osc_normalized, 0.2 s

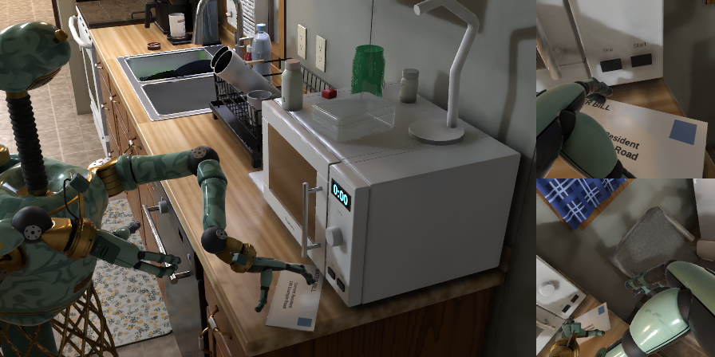R 404 -103 281, 11 91 -39, 90 -26 -36, 81, tips 13 -10 103, 18 89 104, 3 90 105. L 543 141 22, 53 -28 -80, -50 -87 -3, 81, tips 13 31 89, 18 -110 89, 3 -111 91. Camera 925 -794 855, -36 80 -47, 91 40 -1

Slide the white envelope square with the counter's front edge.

[0.003, 0.000, -0.001, 0.000, 0.000, 0.000, -1.00, 0.000, 0.000, 0.000, 0.000, 0.000, 0.000, 0.000, 0.000, 0.000, 0.117, 0.011, -0.041, -0.014, -0.014, 0.000, -1.00, 0.000, 0.000, 0.000, 0.000, 0.000, 0.000, 0.000, 0.000, 0.000]
